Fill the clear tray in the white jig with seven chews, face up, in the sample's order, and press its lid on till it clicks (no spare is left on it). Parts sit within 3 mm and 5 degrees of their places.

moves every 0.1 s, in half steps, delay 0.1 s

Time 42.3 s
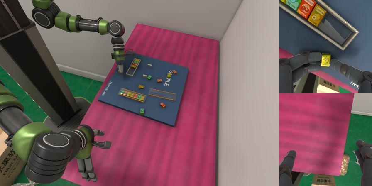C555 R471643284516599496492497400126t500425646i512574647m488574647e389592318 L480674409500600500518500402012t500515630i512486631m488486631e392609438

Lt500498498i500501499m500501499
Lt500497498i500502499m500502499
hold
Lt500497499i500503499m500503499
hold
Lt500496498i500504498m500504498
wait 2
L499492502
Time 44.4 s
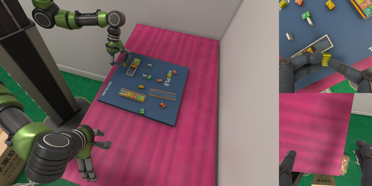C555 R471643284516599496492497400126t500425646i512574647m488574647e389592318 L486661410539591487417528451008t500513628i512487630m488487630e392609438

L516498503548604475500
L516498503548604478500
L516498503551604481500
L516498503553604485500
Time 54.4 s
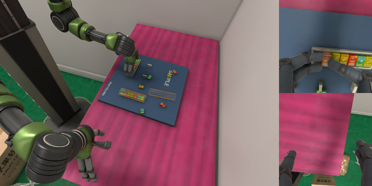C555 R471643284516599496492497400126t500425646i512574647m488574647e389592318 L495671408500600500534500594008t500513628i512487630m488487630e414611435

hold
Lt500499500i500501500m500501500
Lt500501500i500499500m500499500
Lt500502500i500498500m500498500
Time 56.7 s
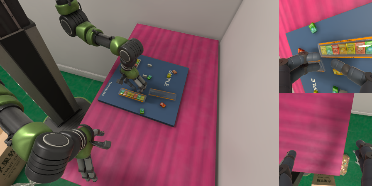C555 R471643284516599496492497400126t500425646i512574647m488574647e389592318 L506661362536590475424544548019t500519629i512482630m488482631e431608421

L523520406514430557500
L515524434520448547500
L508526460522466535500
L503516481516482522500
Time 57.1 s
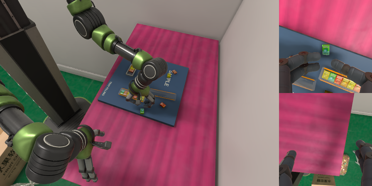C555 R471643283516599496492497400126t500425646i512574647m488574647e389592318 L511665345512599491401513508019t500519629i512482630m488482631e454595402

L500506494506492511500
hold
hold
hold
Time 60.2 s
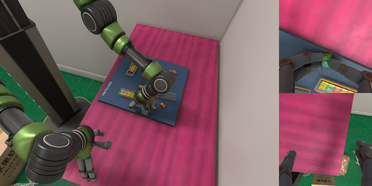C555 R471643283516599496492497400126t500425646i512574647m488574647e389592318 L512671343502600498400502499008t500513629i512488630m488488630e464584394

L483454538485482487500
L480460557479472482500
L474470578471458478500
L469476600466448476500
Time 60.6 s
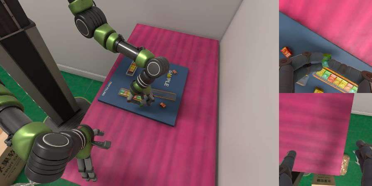C555 R470643284516599496492497400126t500425646i512574647m488574647e389592318 L510664349511599490401509487008t500513629i512488630m488488630e451598407

L462482623465436480500
L456488642465424485500
L453496655479416503500
L454500656492412522500
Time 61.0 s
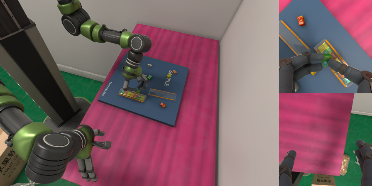C555 R471643284516599496492497400126t500425646i512574647m488574647e389592318 L505661368529593478414515451008t500513629i512488630m488488630e426610428

L460510650506414542500
L465520639515420553500
L474532610519436551500
L483538575517456541500
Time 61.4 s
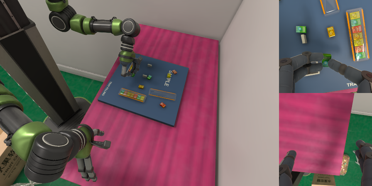C555 R470642284517599496492497400126t500425646i512574647m488574647e389592318 L497662395519598490448501415008t500513629i512488630m488488630e412611435

L489528541512476526500
L494514519
hold
hold
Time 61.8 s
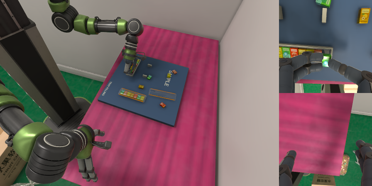C555 R471643284516599496492497400126t500425646i512574647m488574647e389592318 L494668405500600500466500406008t500513629i512488630m488488630e414611435

hold
L498508499
L501516498
L501520498
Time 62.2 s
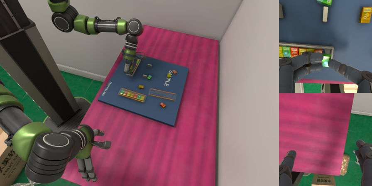C555 R471643284516599496492497400126t500425646i512574647m488574647e389592318 L494668405500600500466500406008t500513629i512488630m488488630e415611435

L501516498
L500510500
L497506500
hold
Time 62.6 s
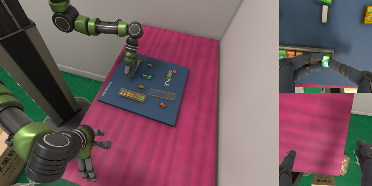C555 R471643284516599496492497400126t500425646i512574647m488574647e389592318 L495671404500600500466500406008t500513629i512488630m488488630e415611435

hold
hold
Lt500496498i500503499m500503499
Lt500499500i500501500m500501500
Lt500501500i500499500m500499500
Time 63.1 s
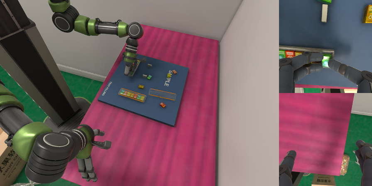C555 R471643284516599496492497400126t500425646i512574647m488574647e389592318 L495672404500600500466500406008t500513629i512488630m488488630e415611435

Lt500502500i500498500m500498500
Lt500503500i500497500m500497500
hold
Lm500498500
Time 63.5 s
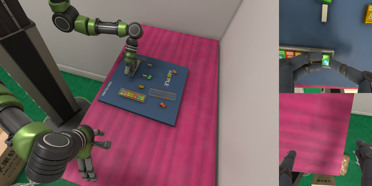C555 R471643284516599496492497400126t500425646i512574647m488574647e389592318 L495672404500600500466500406012t500515629i512486631m488486631e415611435

Lt500501501i500499500
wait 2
L499490502
L500480500498500499500t500504500i500496500m500496500
L512462489495498490500t500508500i500491500m500491500
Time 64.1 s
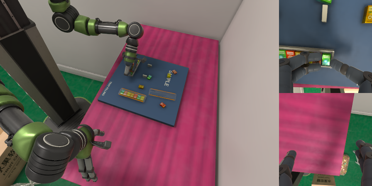C555 R471643284516599496492497400126t500425646i512574647m488574647e389592318 L495671404500600500466500406015t500517630i512484631m488484631e415611435

L527450475490498478500i500492500m500492500
L552448452483496462500
L575458435477494451500
L594474420474492451500
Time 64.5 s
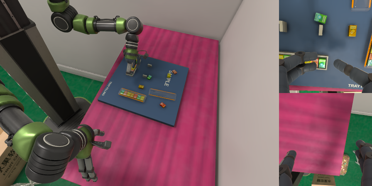C555 R471643284516599496492497400126t500425646i512574647m488574647e389592318 L501663399515599494467499406031t500525630i512476631m488476631e414611435

L603488412474492459500
L610498407484492481500
L614504405498492506500
L611508408511492530500
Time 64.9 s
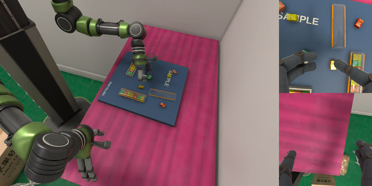C555 R470643284516599496492497400126t500425646i512574647m488574647e389592318 L520661384534592484471494404032t500525630i512476631m488476631e419611433

L602512416519492548500
L576516436524494552500
L549516458523496544500
L523512480515498529500
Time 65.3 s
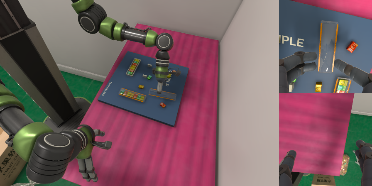C555 R471643284516599496492497400126t500425646i512574647m488574647e389592318 L537665370509599495477497403032t500525630i512476631m488476631e451602422

hold
hold
hold
hold
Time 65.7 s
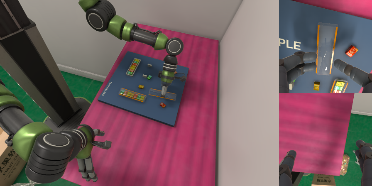C555 R471643284516599496492497400126t500425646i512574647m488574647e389592318 L538666369500600500477500403032t500525630i512476631m488476631e462595417

L500522503
L500540506
L499544504
L497532503
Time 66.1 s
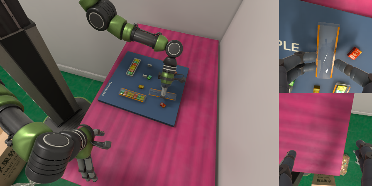C555 R471643284516599496492497400126t500425646i512574647m488574647e389592318 L539670370500600500477500403032t500525630i512476631m488476631e463594416

L496518502
L496508502
hold
Lt500501500
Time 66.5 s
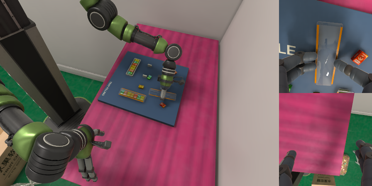C555 R471643284516599496492497400126t500425646i512574647m488574647e389592318 L538674370500600500477500403032t500525630i512476631m488476631e464594416

hold
Lt500499500i500505500m500505500
Lt500499500
Li500505500m500505500
Li500501500m500505500
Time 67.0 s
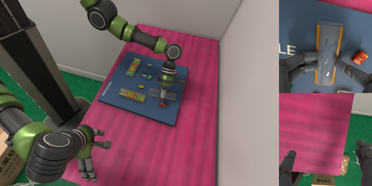C555 R471643284516599496492497400126t500425646i512574647m488574647e389592318 L539674370500600500477500403030t500526630i512479631m488479631e464594416

Lt500498499i500501499m500501499
Lt500495498i500502499m500502499
hold
Lm500503499
Li500503499
Lm500503499
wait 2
L496492502
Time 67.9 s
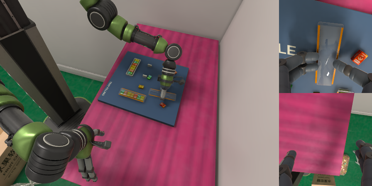C555 R471643284516599496492497400126t500425646i512574647m488574647e389592318 L539673370500600500477500403026t500523628i512480630m488480630e464594416

L495480503501498498500
L487460515495488490500
L474444527490478481500t500496498i500503499
L455440549481462470500
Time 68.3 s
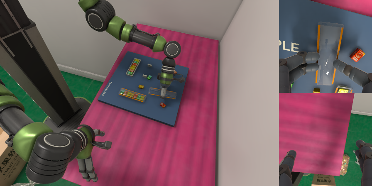C555 R471643284516599496492497400126t500425646i512574647m488574647e389592318 L538670371503600498481499402025t500523629i512480630m488480630e461596417

L435446568473444464500
L418458588465428461500t500496499
L407472604461414466500
L399484616462406477500
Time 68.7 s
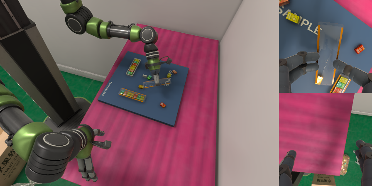C555 R471643284516599496492497400126t500425646i512574647m488574647e389592318 L528661382526596488513484402025t500523629i512480630m488480630e433609429

L397496622470398501500
L397504622481396525500
L405512616492398546500
L415520607500406555500
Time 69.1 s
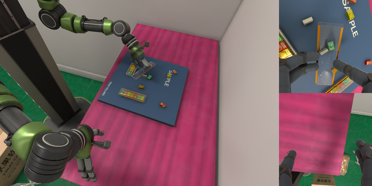C555 R470642284517599496492497400126t500425646i512574647m488574647e389592318 L510661403530595490565472430025t500523629i512480630m488480630e399610438

L437528585505424552500
L457530558506446542500
L477522533506470527500
hold
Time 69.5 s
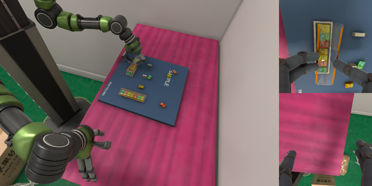C555 R471643284516599496492497400126t500425646i512574647m488574647e389592318 L499666416503600498593496463025t500523629i512480630m488480630e395609438

hold
hold
hold
L496510502500500497500
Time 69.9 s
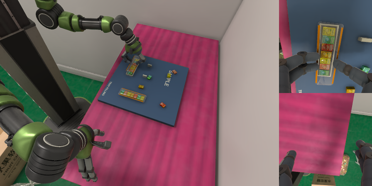C555 R471643284516599496492497400126t500425646i512574647m488574647e389592318 L498666417500600500594500466025t500523629i512480630m488480630e396610438

L495520503500500494500
L495524503
L497518503
L499512502
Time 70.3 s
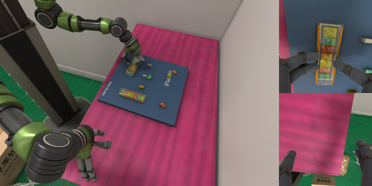C555 R471643284516599496492497400126t500425646i512574647m488574647e389592318 L498670418502600500594498466025t500523629i512480630m488480630e395609438

L499508502
L499506502
hold
hold
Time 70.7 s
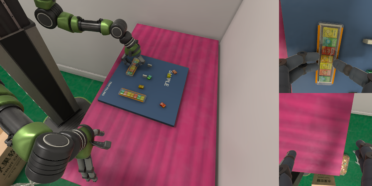C555 R471643284516599496492497400126t500425646i512574647m488574647e389592318 L498671418502600500594498466025t500523629i512480630m488480630e395609438

hold
L497504500
L497508500
L497512500
L497516500
L497520500
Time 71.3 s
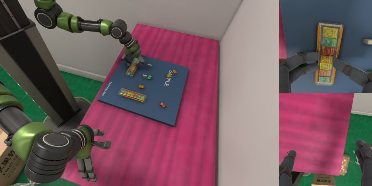C555 R470643284517599496492497400126t500425646i512574647m488574647e389592318 L498672418503600500594497466025t500523629i512480630m488480630e395609438

L497524500
hold
L496522502
hold
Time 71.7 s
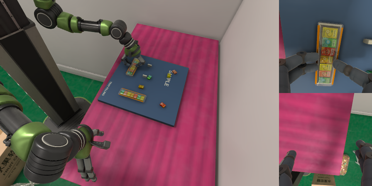C555 R470643284517599496492497400126t500425646i512574647m488574647e389591318 L498672418504600500594496466026t500523628i512480629m488479629e395609438

hold
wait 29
L496514502
L496508502
L496500502
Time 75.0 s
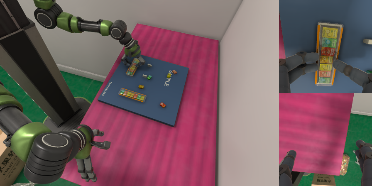C555 R470643284517599496492497400126t500425646i512574647m488574647e389591318 L498672418504600500594496466026t500523628i512480629m488480629e395609438

L496496502t500498500i500503500
L496496502t500499500i500501500m500501500
Lt500501499i500499499m500499499
Lt500502499i500497499m500497499
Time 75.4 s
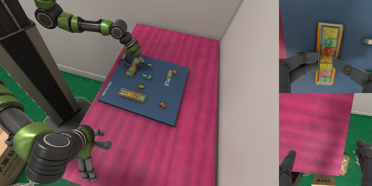C555 R471643284516599496492497400126t500425646i512574647m488574647e389592318 L498672418502600500594498466026t500523629i512480630m488480630e395609438

hold
L499498502t500502501i500496501m500496501
L499496502
L499488502t500501501
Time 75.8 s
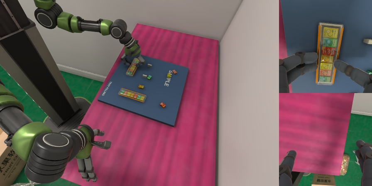C555 R470643284516599496492497400126t500425646i512574647m488574647e389592318 L498671418502600500594498466031t500525628i512477630m488477630e395609438

L499472502498500499500t500505501i500495501m500495501
L497444500498504493500t500513508i500487508m500487508
L497418500497510485500t500515515i500483515m500483515
L494404500497520476500t500511512
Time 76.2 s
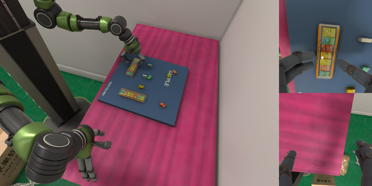C555 R471643284516599496492497400126t500425646i512574647m488574647e389592318 L498665418505600499594495465049t500534634i512467636m488467635e394609438

L493402502498528469500t500507507
L493410502500532473500i500498502
L496418502503534479500
L499432502503534487500
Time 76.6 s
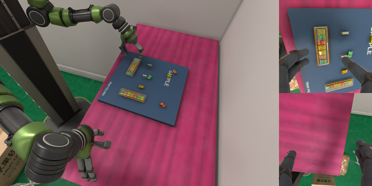C555 R470643284516599496492497400126t500425646i512574647m488574647e389592318 L497649418520598496585481451069t500544644i512457645m488457645e386607438

L499446502505532491500
L499462502504524493500
L499476502502516494500
L497486500
